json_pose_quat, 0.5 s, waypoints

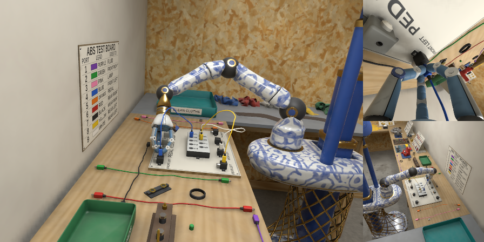R 618 182 61, -4 61 -79, -35 74 58, 4, tips 0 -3 142, 10 9 145, -13 0 145. Base. Camera 524 1164 516, 2 -95 -31, -100 -5 8
{"arm": {"position": [0.618, 0.182, 0.061], "rotation": [0.036, -0.174, 0.931, 0.318], "gripper": 0.004, "thumb": [0.000, -0.003, 0.142], "index": [0.010, 0.009, 0.145], "middle": [-0.013, 0.000, 0.145]}, "base": [0.000, 0.000, 0.000]}

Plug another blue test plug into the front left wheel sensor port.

{"arm": {"position": [0.616, 0.184, 0.045], "rotation": [0.042, -0.177, 0.932, 0.313], "gripper": 0.014, "thumb": [0.000, 0.009, 0.134], "index": [-0.016, -0.009, 0.126], "middle": [0.016, -0.009, 0.125]}}
